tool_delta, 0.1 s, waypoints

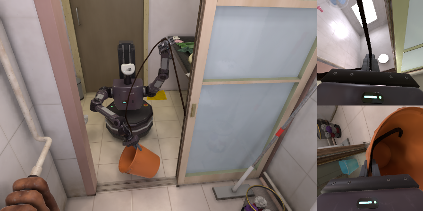R -101 1215 1146, 59 78 -18, -79 61 8, 10. L 75 383 1270, 5 -46 -89, 84 -46 29, 4. Camera 1556, 2 56 83, 100 -4 0

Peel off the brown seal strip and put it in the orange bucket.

R493493501498499492497 L494499499499499501496
